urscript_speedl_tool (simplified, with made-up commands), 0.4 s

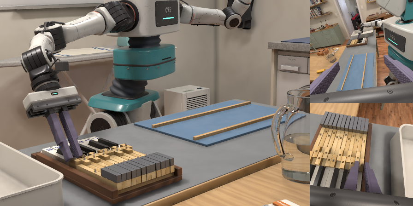R -204 361 1087, 37 82 -43, -76 0 -65, 16. L 359 -43 2006, -52 38 -76, -79 13 60, 128. Base. Camera 423, -1 22 98, 100 3 0

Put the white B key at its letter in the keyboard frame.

right: speedl(in_tool([0.058, -0.004, -0.097, 0.00, 0.00, 0.00]), a=5)
right: rq_move(224)
left: speedl(in_tool([0.000, 0.000, 0.000, 0.00, 0.00, 0.00]), a=5)
left: rq_move(0)
set_base([0.000, 0.000, 0.000])
